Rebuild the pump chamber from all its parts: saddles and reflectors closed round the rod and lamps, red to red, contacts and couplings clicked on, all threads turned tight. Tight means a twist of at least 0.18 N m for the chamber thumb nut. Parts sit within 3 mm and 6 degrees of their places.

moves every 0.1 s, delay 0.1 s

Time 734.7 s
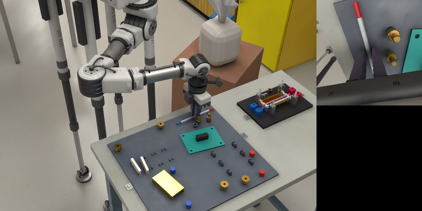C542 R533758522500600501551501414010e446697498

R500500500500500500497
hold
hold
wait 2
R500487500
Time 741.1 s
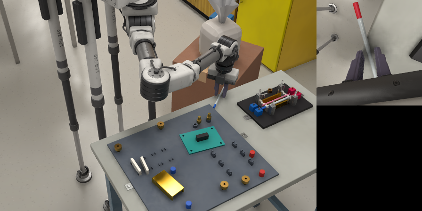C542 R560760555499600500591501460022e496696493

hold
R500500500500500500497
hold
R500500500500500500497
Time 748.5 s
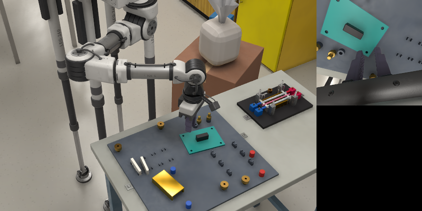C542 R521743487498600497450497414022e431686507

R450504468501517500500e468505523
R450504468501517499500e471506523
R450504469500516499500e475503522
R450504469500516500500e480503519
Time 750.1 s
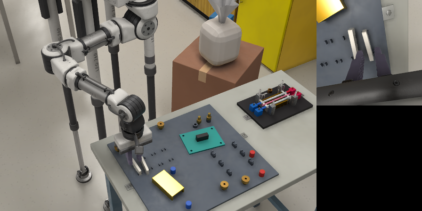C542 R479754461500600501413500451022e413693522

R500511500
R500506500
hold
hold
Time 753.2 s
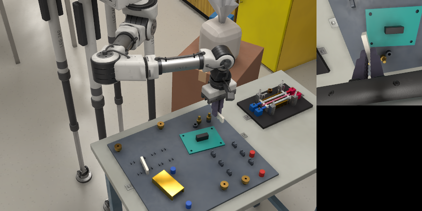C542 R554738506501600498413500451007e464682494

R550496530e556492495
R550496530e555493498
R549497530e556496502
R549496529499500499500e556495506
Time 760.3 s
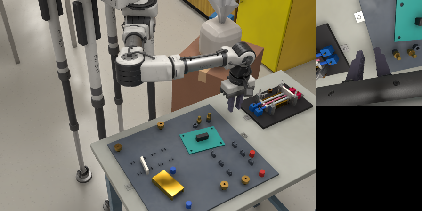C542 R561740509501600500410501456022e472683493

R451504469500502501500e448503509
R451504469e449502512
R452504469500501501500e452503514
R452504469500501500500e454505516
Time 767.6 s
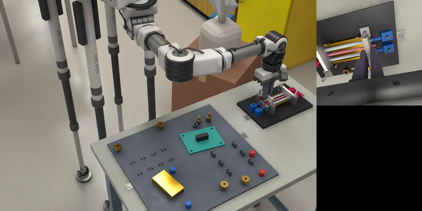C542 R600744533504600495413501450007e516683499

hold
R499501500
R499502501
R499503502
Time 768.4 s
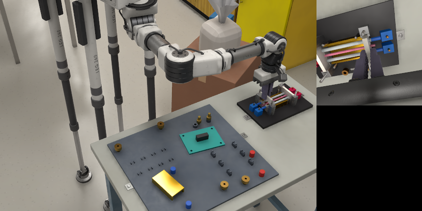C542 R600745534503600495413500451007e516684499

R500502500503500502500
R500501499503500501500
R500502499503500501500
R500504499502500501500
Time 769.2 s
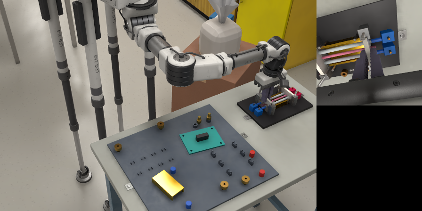C542 R600749534500600500413500450007e517687499

R500506500
R500505500
hold
hold
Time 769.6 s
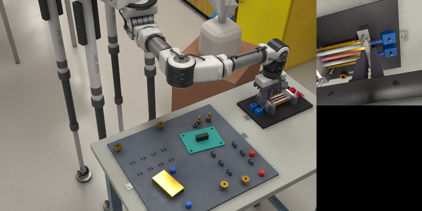C542 R600750534500600500413500450007e517688499

R500502500500500500510
R500502500500500500507
hold
hold
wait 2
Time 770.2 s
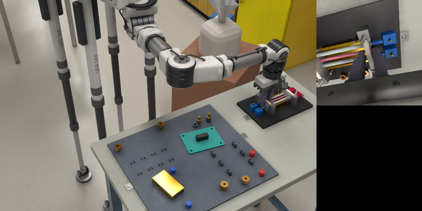C542 R600751534500600500413500450014e517689499

R500495500e499494500
R500483500e500489501
R497471497500500500540e496484500
R487466487500500500540e482483495
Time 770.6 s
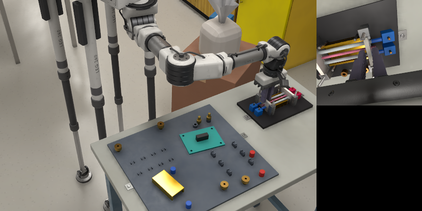C542 R599745533500600500413500450014e516685499

R476471476500499500540e470485491
R466485466500498500540e458495487
R461498461500497500540e453501487
R458504458e451504489
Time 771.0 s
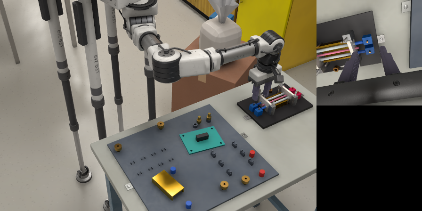C542 R587737521500600500415501448054e501682494

R458505458500498501500e451504492
R458505458500497501500e453504495
R458505459e453506497
R458505459500498500500e453505500
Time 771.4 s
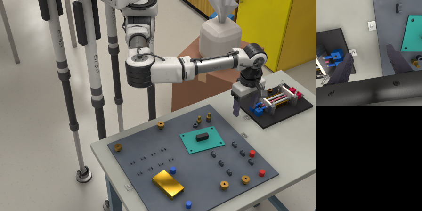C542 R570739504500600500416500445066e481684492

R458505459500497500500e454503503
R458505458
R459504458500498501500
R458504458500497501500
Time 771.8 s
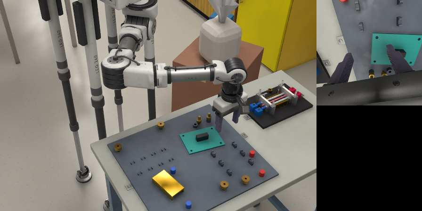C542 R553741487500600501418501443066e463686494

R458505458500497500500e467504508
R458505458500498500500e469501509
R458504459500498500500e472503509
R458504459500498500500e475504509
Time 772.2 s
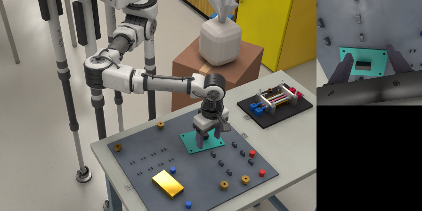C542 R536743470500600501420501439066e450688497

R459504458499497500500e480502508
R459505458e483504507
R458504459500498501500e486504506
R458505459500497501500e489503505
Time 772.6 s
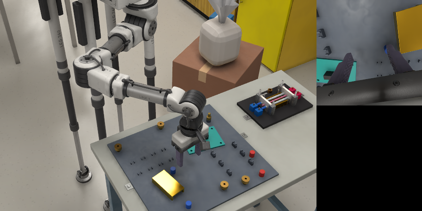C542 R519745453500600501422501437066e442689500

R462507462500497500500e493504503
R473512473e494506503
R483515484499499500500
R493511493
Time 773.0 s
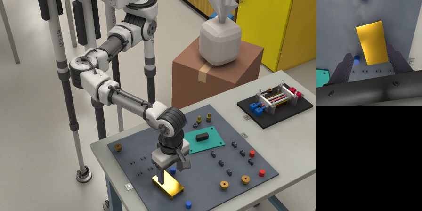C542 R507749441501600501424501434066e440692501

hold
hold
hold
R500507500
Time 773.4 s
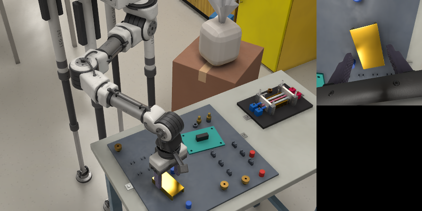C542 R507750441500600500425501434066e440692501

R500515500500499500500
R500519500
R500516500
R501510500
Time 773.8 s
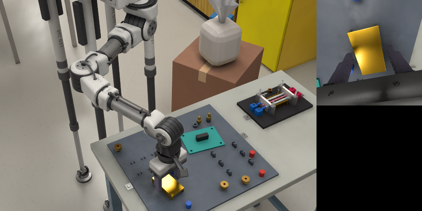C542 R507757441500600500425501434066e440696501

hold
R500500500
R499500500500500500460
R500500500500500500460
R500500500500500500460
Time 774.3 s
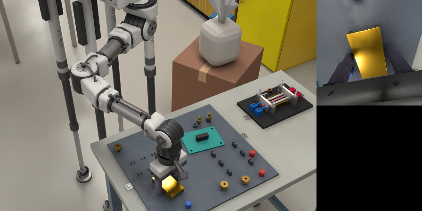C542 R507758441500600500425501434065e440697501

R500499500500500500460
R500499500500500500490
R500500500500500500490
R500500500500500500490
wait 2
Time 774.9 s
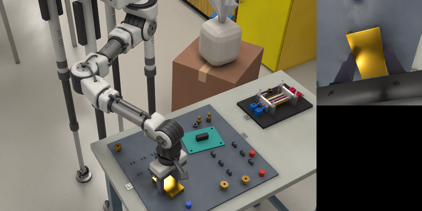C542 R507758441500600500425501434051e440697501

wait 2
R500485500
R503472502500499500500
R513465512500495500500e504479498
R525470524500490500500e505481498
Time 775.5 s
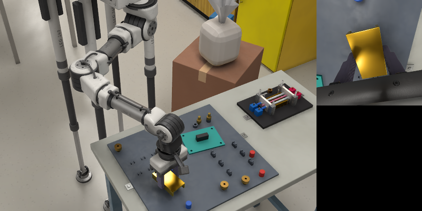C542 R508749442501600500427501432051e440692501

R535479533500487500500e509487496
R540489538501485500500e513494494
R543496540501485500500e516497493
R544496540500485500500e519498492
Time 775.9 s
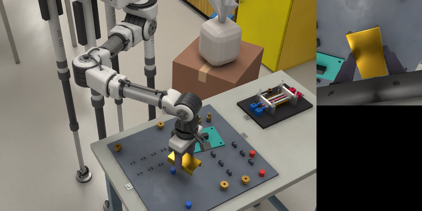C542 R524743457500600501442500419051e445688499

R543495540500484500500e520498492
R543494540500484500500e525496491
R542495540501485500500e527498491
R543496540501485500500e531498491
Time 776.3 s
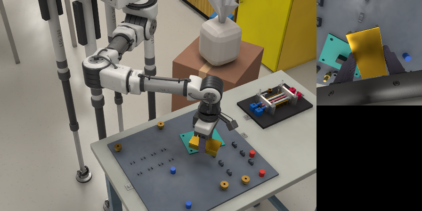C542 R541741473500600500461500408051e455687496

R543495540500485499500e532498492
R543495540500484499500e534496493
R542495541500484500500e537496494
R542495540500484500500e541497495
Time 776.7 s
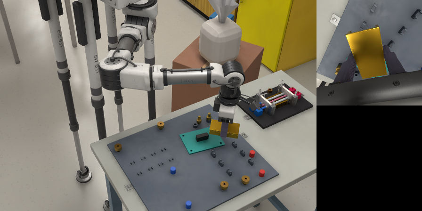C542 R559739490500600500483500402051e469686493

R543495540500485500500e543497497
R543495540500485500500e545498499
R543495540500485500500e548497502
R543495540500485499500e546498504
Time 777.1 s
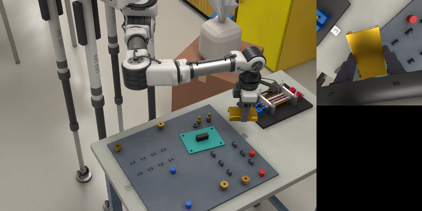C542 R576737506499600500504500400051e488685492

R542495540501485499500e548498507
R542495540501484500500e549498510
R542495540500484500500e549498513
R543495540500485499500e548497516
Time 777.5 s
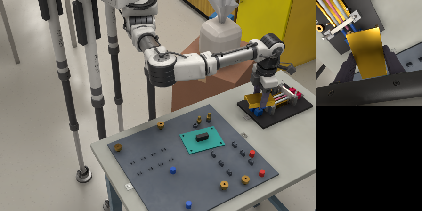C542 R593736522499600501526501404051e508684496

R543495540500485499500e547497519
R541498538500485500500e547499522
R532509531500487500500
R521521520500490499500
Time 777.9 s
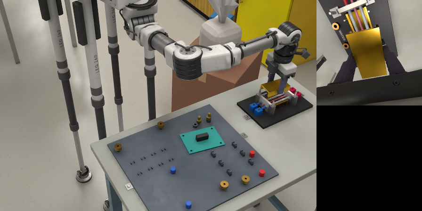C542 R610736538499600501545501411051e527684504

R510528509
R503527502500498500500
R500517501
hold
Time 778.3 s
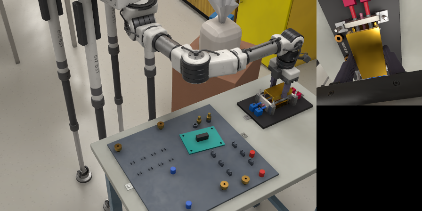C542 R612746540499600501550501413051e529690505

hold
hold
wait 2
R500501499
R500503499
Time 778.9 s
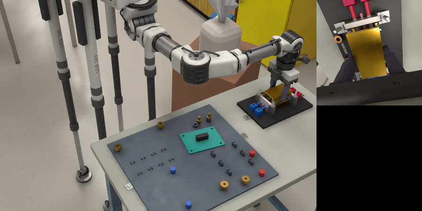C542 R612746540499600501550501413051e529690505

R500505500
R500505500e500500500
R500505500e500499500
R500505500500500499500
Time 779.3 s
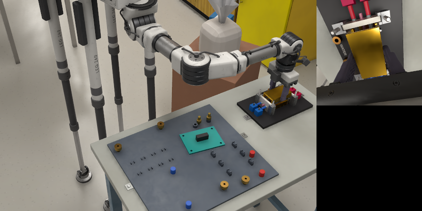C542 R612748540499600501550501413051e529690505

R500506500
R500506500
R500505500
R500505500
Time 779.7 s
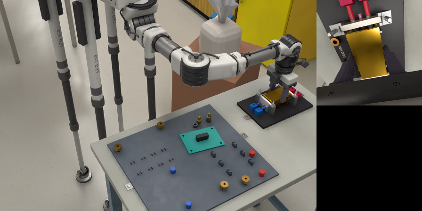C542 R612750540500600501550501413051e529692505

R500504500
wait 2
R500502500500500500510
R500502500500500500509
hold
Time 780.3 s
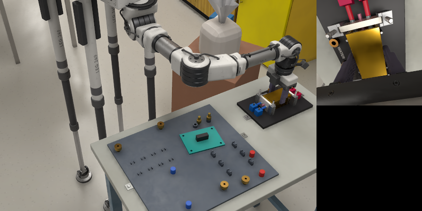C542 R612751540500600501550501413051e529692505

hold
hold
hold
R500492500
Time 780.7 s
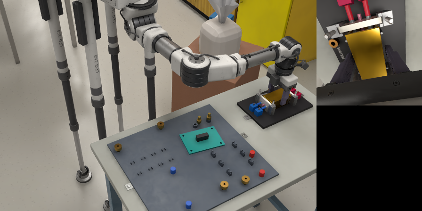C542 R612752540500600501550501413060e529692505

R500479500
R496467497e497482499
R488460493500501500500e488476495
R476467485500502500472
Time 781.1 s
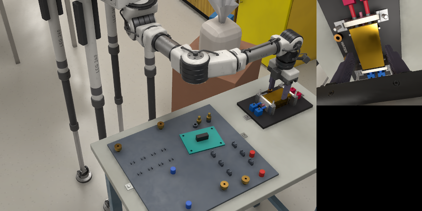C542 R610740539500600501549500413060e527686504

R463485476500503500500
R455501470500503500500
R452506468500503500500e449504480
R452507469500503501500e447503483
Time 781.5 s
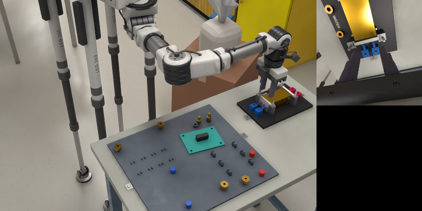C542 R593737528501600500546500411032e509685496

R452507469500503501500e448503487
R452507469500503501500e446503490
R452506469500503500500e447503494
R452506470500503500500e446505497
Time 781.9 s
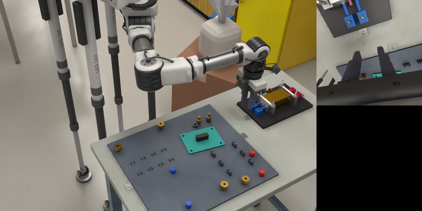C542 R574740515500600500542500409032e487687492

R452506470500503501500e447506500
R452506469500503501500e448504504
R453506469500504501500e448505506
R453506469500504500500e450506510
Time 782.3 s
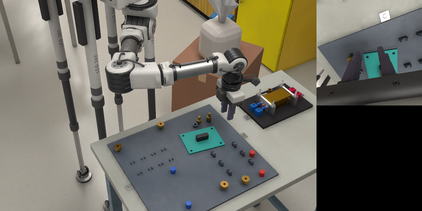C542 R554743503500600500538500407032e465689493

R453506470500503500500e452505512
R459511474500503501500e459508512
R473513482e473505509
R486516491500502501500
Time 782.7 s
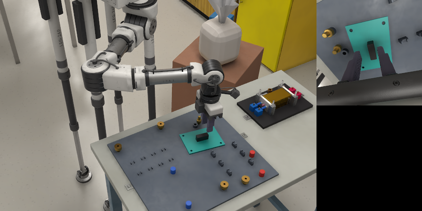C542 R538747492500600500534500406032e448692497

R495508496500501500500
R499502499
hold
hold
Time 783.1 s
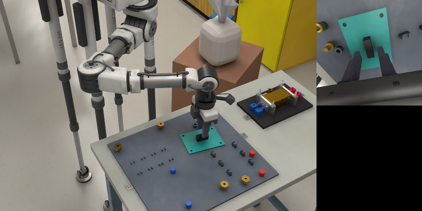C542 R537749492500600500533500406032e447693498

R501508500
R500515500
R500519501
R500518501
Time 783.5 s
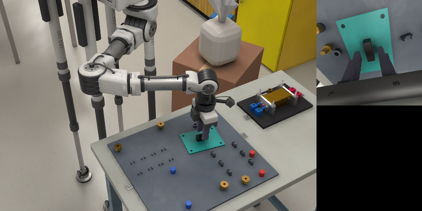C542 R537754492500600500533500406032e447696498

R501511500
hold
R500500500
R500500500500500500468
hold
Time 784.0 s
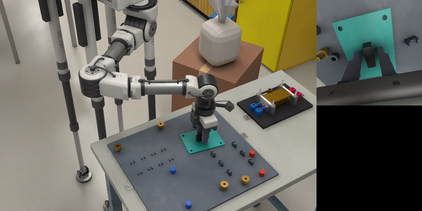C542 R537757492500600500533500406032e447697498

R500500500
hold
hold
hold
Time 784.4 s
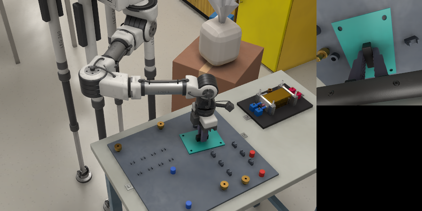C542 R537757492500600500533500406015e447697498

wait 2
R500486500
R501471501
R507459505e507476498
R516456511500499500500e518474495
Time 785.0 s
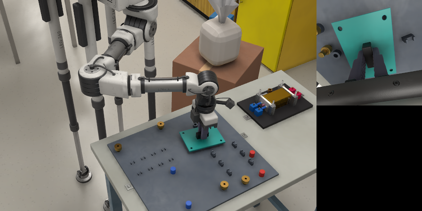C542 R537749492500600500533500406015e448693498

R531467519500498500500e531479491
R542483526500497500500e544489488
R548493530500496500500e551492489
R549494531500496500500e553495491
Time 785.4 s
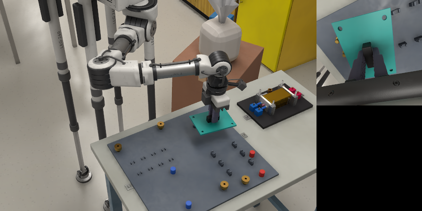C542 R551738500500600500536500407015e464686494

R549494532500497500500e554496494
R549493532500497500500e555492498
R549495532500497500500e553493501
R549494531500497499500e555495505
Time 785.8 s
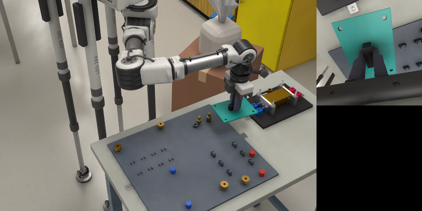C542 R571736513499600500540501409015e487684492

R548493531500497499500e554496508
R548494531500496499500e552496511
R548494531500496499500e553495515
R548494531500497500500e551496518
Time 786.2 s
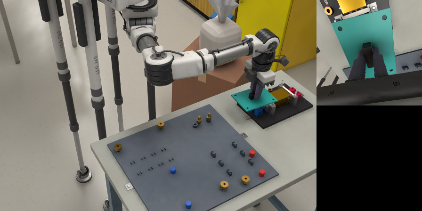C542 R590734526500600500545500411015e509682497

R548494531500497500500e551496522
R545497529500497500500e546498523
R532507521500497499500
R518515512
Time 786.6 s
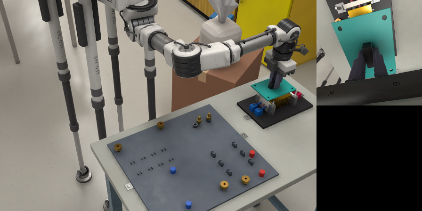C542 R609732538499600501549501413015e527682506

R507513504
hold
hold
hold
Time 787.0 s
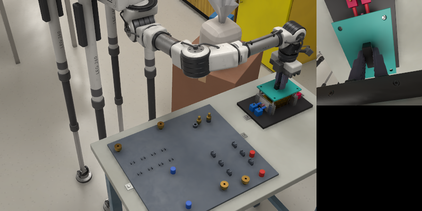C542 R612737540500600501549501413015e529684506

hold
R500500500
R500502500
R500504500
R499505500
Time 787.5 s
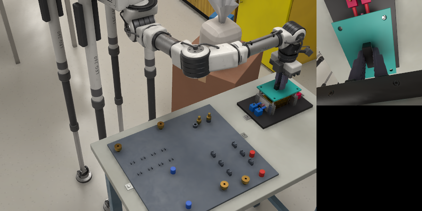C542 R612738540500600501549500413015e529684506

R499505500
R500504500
R500504500
R500505500
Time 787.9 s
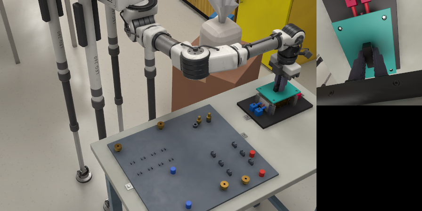C542 R612740540500600501549501413015e529686506

R500505500
R500505500
R500505500
R500505500
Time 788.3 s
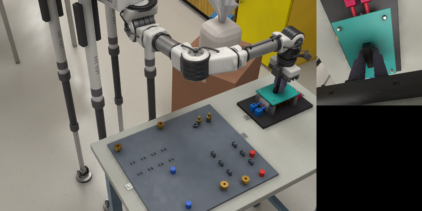C542 R612742540500600501549501413015e529687506

R500505500
R500505500
R500504500
R500502500
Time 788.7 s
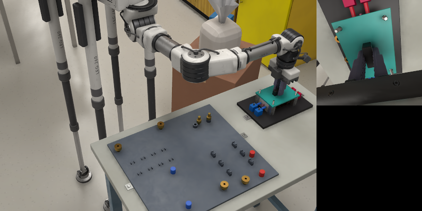C542 R612744540500600501549500413015e529688506

hold
hold
R500502500500500500511
hold
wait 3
